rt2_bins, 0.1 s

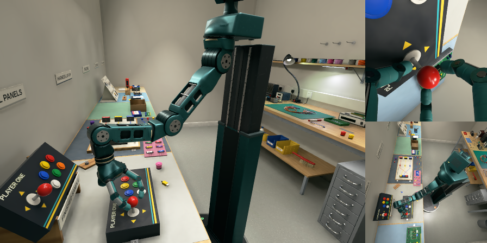R 522 171 98, -36 65 -67, -33 58 74, 49, tips 0 -32 153, 28 16 152, -28 16 153. Base. Camera 639 679 553, -48 -81 -33, -87 50 4

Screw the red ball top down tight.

0 128 128 129 129 129 149 171 128 128 128 128 128 128 128 128 128 128 128 128
